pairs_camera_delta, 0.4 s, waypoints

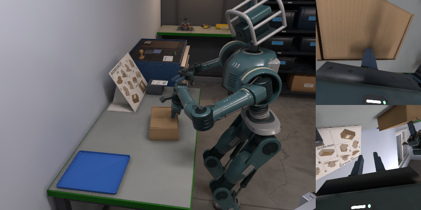R 116 -164 1788, -78 44 -45, 60 34 -72, 30. L 85 60 1503, -15 68 72, 6 -72 69, 0. Base. Camera 863, -1 -88 -48

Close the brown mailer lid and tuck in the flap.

R: position x=+14 y=-20 z=+67 rotation rx=-35.5 ry=+28.1 rz=+0.8 | L: position x=-7 y=-18 z=-9 rotation rx=-1.4 ry=+0.5 rz=-0.8 grip=+26 | base forward=+0 left=+0 turn_left=+0.0
